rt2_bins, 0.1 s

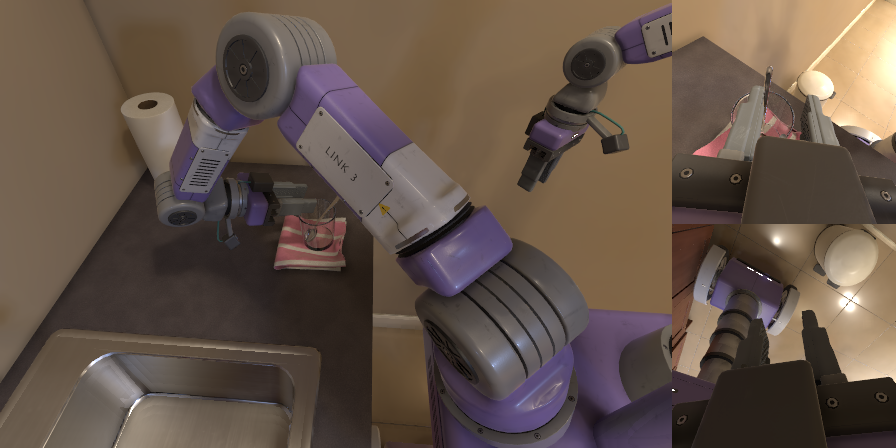R 400 -20 197, 0 0 -100, 65 -76 0, 33. L 352 410 160, 47 -80 -37, -86 -50 0, 36. Camera -148 309 638, 67 5 -74, 8 -100 0

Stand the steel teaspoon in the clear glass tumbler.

0 128 128 128 128 128 128 165 117 125 138 128 128 128 108
